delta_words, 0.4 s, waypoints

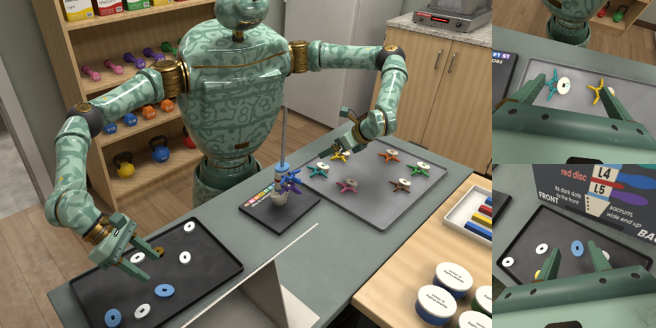R -225 658 533, 67 73 -11, -14 -1 -99, 51. L 279 657 1004, -46 73 50, 74 0 67, 102. Base. Camera 1503, -1 58 81, 100 1 0

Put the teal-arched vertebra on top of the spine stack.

R left 1 L left 1 B510513500
